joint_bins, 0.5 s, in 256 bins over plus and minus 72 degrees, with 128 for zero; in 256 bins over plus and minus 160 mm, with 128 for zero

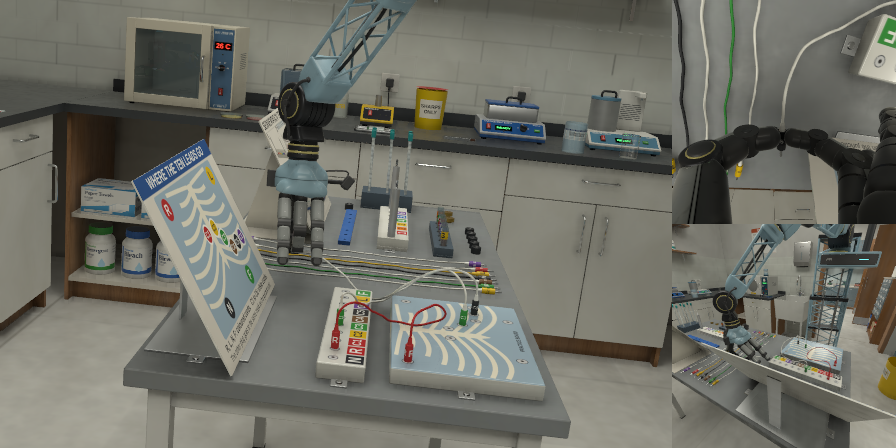R joints 21 86 -23 62 -136 -45 35, 735 -401 860, 0 12 -99, 4 99 12, 3, tips 0 -16 158, 30 116 164, 0 11 160, -30 112 167. Torso joints 828. Camera 908 1138 1298, -15 -96 -24, -99 13 9

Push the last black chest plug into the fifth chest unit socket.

125 126 125 130 128 123 135 0 128 130 127 128 122 131 128 125 126 128 127 129 128
